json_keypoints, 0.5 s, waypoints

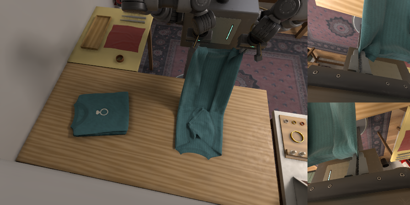R 271 -95 357, -37 0 -93, 0 -100 0, 4. L 270 136 356, -38 0 -93, 1 -100 0, 5. Base. Camera 960 -161 1016, -44 -11 -89, -19 98 -3
{"right": {"points": [315.9, -95.2, 467.8, 271.1, -83.5, 356.5, 271.0, -107.0, 356.5]}, "left": {"points": [315.2, 136.3, 466.9, 270.1, 123.5, 355.7, 269.8, 148.6, 355.7]}, "base": [0.0, 0.0, 0.000]}

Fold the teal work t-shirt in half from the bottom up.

{"right": {"points": [334.7, -94.1, 456.8, 294.4, -83.8, 343.8, 294.3, -103.8, 343.7]}, "left": {"points": [332.7, 137.5, 456.4, 292.3, 123.9, 343.4, 292.1, 150.6, 343.4]}, "base": [-0.1, 0.0, 0.000]}
